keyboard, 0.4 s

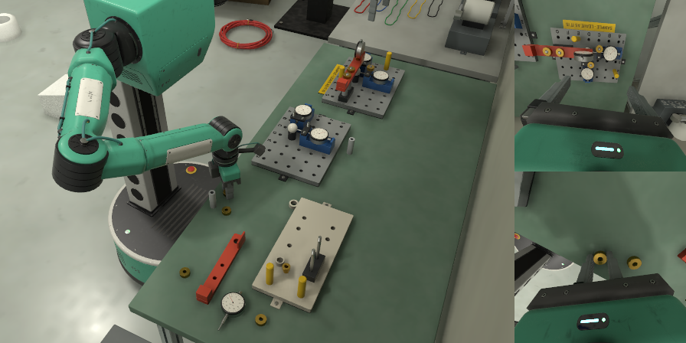R -85 1013 940, 0 100 -1, 33 -1 -94, 25. L 392 755 1498, 0 100 0, 53 0 85, 110. Base. Camera 1028, 0 71 71, 100 0 0

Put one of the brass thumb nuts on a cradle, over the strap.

R> d2 r11 w3 q1 x10
